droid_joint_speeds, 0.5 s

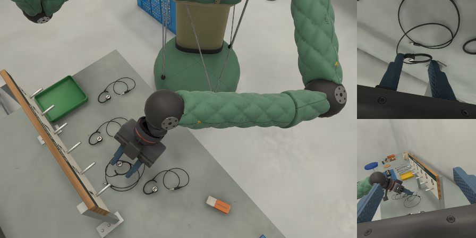R joints 14 48 40 143 -102 72 11, 522 -436 381, 90 43 -7, 43 -90 2, 110. L joints 64 17 -62 101 49 -73 -135, 823 -175 70, 46 -49 -74, 52 82 -23, 39. Torso joints 519. Camera 989 -17 758, -41 -4 -91, -10 100 0

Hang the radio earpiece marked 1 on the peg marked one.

[0.00, 0.00, 0.00, 0.00, 0.00, 0.00, 0.00, 0.00, -0.06, -0.05, 0.20, 0.00, 0.08, -0.18, 0.53, 0.70, 0.000]
